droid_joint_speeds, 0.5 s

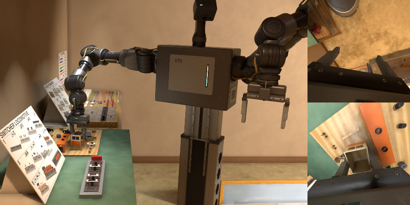R joints 77 100 -112 118 -58 -13 -94, 216 -579 63, 0 0 -100, 30 -95 0, 53. L joints -31 140 30 121 -58 29 156, 440 366 349, 0 0 -100, 0 100 0, 110. Torso joints 812. Base. Camera 1477 489 605, -88 -44 -21, -45 89 4

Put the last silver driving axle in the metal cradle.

[0.09, 0.06, -0.13, 0.00, 0.04, -0.02, -0.07, 0.62, -0.01, -0.01, 0.00, 0.00, 0.00, -0.01, 0.00, 0.00, 0.003, 0.000, 0.000, 0.000]
